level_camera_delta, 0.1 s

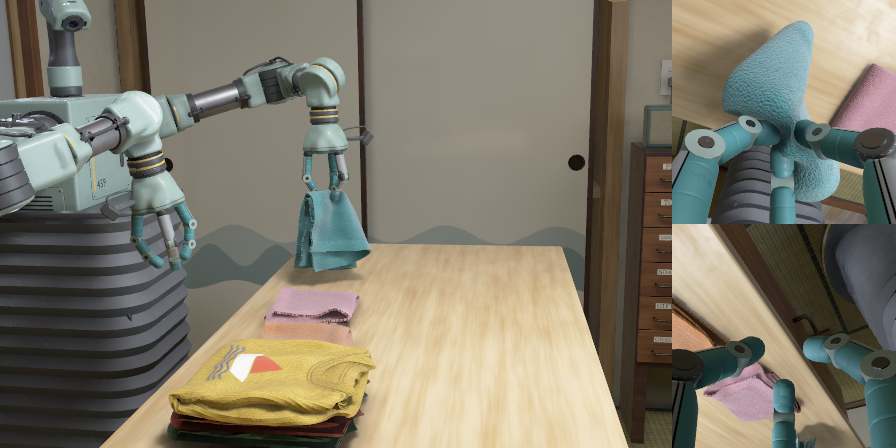R -284 320 1319, 16 98 11, -34 -5 94, 34, tips 0 -25 147, 22 13 147, -22 13 147. L -24 280 1676, 2 100 -5, 67 -5 -74, 7, tips 0 15 144, 11 -4 143, -6 -5 142. Base. Camera 1290, -1 20 98, 100 3 0

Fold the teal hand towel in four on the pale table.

R500500500500500500501t500500500i501500501m500500500 L519503507501476499496t500483490i477511484m518512486 B500500500
